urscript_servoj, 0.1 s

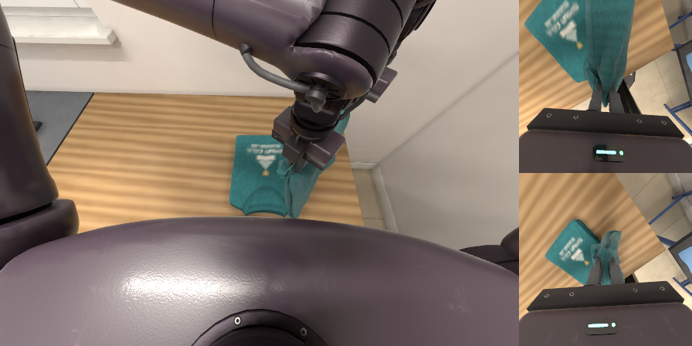R joints 137 38 -126 107 -76 33 10, 467 -202 333, 0 0 -100, -62 -78 0, 14. L joints 129 3 -95 113 -71 35 165, 303 -73 333, 0 0 -100, -62 -78 0, 11. Torso joints 760. Base. Camera 116 -3 669, 44 2 -90, 4 -100 0
servoj([2.3876, 0.6597, -2.1916, 1.8617, -1.3306, 0.5676, 0.1741]) # right
rq_move(223) # right
servoj([2.2499, 0.0607, -1.6519, 1.9643, -1.2428, 0.6040, 2.8745]) # left
rq_move(229) # left
set_torso([0.760])
set_base([0.000, 0.000, 0.0000])

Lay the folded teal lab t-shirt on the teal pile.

servoj([2.3860, 0.6527, -2.1899, 1.8583, -1.3319, 0.5692, 0.1792]) # right
rq_move(231) # right
servoj([2.2489, 0.0671, -1.6523, 1.9688, -1.2420, 0.6041, 2.8710]) # left
rq_move(234) # left
set_base([-0.006, -0.011, -0.0164])
